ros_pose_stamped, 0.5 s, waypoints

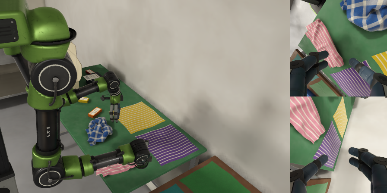R 502 -169 184, 66 64 -40, 23 34 91, 42, tips 0 -30 145, 12 29 147, -12 29 146. L 519 121 185, -13 -32 -94, 72 62 -32, 42, tips 0 30 146, 12 -29 147, -12 -29 147. Base. Camera -130 -890 1071, 55 66 -52, 80 -60 9
right_pose: {position: {x: 0.5017, y: -0.1692, z: 0.1842}, orientation: {x: 0.292, y: 0.785, z: 0.493, w: 0.236}}
right_gripper: {position: 0.0418}
right_thumb: {thumb_x: 0.0000, thumb_y: -0.0302, thumb_z: 0.1452}
right_index: {index_x: 0.0115, index_y: 0.0287, index_z: 0.1466}
right_middle: {middle_x: -0.0115, middle_y: 0.0286, middle_z: 0.1462}
left_pose: {position: {x: 0.5193, y: 0.1210, z: 0.1847}, orientation: {x: 0.397, y: 0.901, z: -0.177, w: 0.005}}
left_gripper: {position: 0.0422}
left_thumb: {thumb_x: 0.0000, thumb_y: 0.0301, thumb_z: 0.1458}
left_index: {index_x: 0.0115, index_y: -0.0291, index_z: 0.1469}
left_middle: {middle_x: -0.0115, middle_y: -0.0292, middle_z: 0.1470}
base: {forward: 0.0000, left: 0.0000, turn_left: 0.000}

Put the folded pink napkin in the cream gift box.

right_pose: {position: {x: 0.5028, y: -0.1677, z: 0.1861}, orientation: {x: -0.017, y: 0.863, z: 0.450, w: 0.229}}
right_gripper: {position: 0.0419}
right_thumb: {thumb_x: 0.0000, thumb_y: -0.0303, thumb_z: 0.1452}
right_index: {index_x: 0.0115, index_y: 0.0288, index_z: 0.1466}
right_middle: {middle_x: -0.0115, middle_y: 0.0287, middle_z: 0.1461}
left_pose: {position: {x: 0.5060, y: 0.1061, z: 0.1876}, orientation: {x: 0.490, y: 0.858, z: -0.152, w: 0.011}}
left_thumb: {thumb_x: 0.0000, thumb_y: 0.0302, thumb_z: 0.1457}
left_index: {index_x: 0.0115, index_y: -0.0292, index_z: 0.1468}
left_middle: {middle_x: -0.0115, middle_y: -0.0293, middle_z: 0.1470}
base: {forward: -0.0002, left: 0.0000, turn_left: 0.000}
